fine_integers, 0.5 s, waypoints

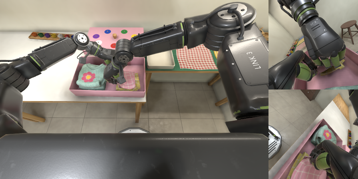R 399 92 76, 11 -24 -97, 0 97 -24, 0, tips 15 42 123, 21 56 125, 4 55 125, -12 52 122, -28 54 110. L 482 94 77, -7 -24 -97, 0 97 -24, 0, tips 14 -37 124, 20 -50 126, 5 -50 124, -13 -47 121, -27 -49 109. Base. Head 0 62. Camera 88 2 569, 47 0 -88, 0 -100 0
39850,9150,7591,-186,30117,-3628,0,1475,4189,12261,2072,5622,12468,446,5473,12501,-1241,5217,12175,-2760,5388,10951,48192,9446,7700,-60,-30527,3682,0,1445,-3703,12390,2030,-5034,12561,452,-4988,12449,-1282,-4729,12120,-2720,-4858,10931,0,0,0,-17,10804

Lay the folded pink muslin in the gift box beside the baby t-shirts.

39812,10321,4956,-192,30027,-4016,0,1528,4431,12182,2049,5446,12378,452,5464,12395,-1234,5251,12147,-2760,5383,10951,48119,10608,5014,-75,-30465,4046,0,1654,-5287,11837,1967,-3970,12166,472,-4573,12240,-1279,-4711,12111,-2709,-4933,10929,4,-3,1,-22,10804
